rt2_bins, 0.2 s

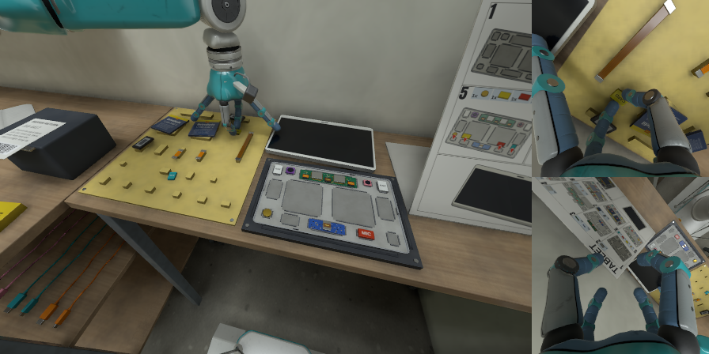R 442 -182 382, 10 -26 -96, 1 97 -26, 60, tips 0 -37 123, 36 0 123, 0 36 123, -36 0 123. L 526 176 14, 0 -1 -100, -100 0 0, 11, tips 0 12 123, 96 0 109, 0 -12 123, -96 0 108. Base. Head 13 46. Camera 156 18 259, 68 16 -72, 22 -97 0

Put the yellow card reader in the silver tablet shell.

0 128 128 128 128 128 128 134 128 128 128 128 128 128 128 128 128 128 128 128 128 128 128 128 128 128 241 128 126 128 128 128 128 128 131 127 129 128 129 128 128 128 128 128
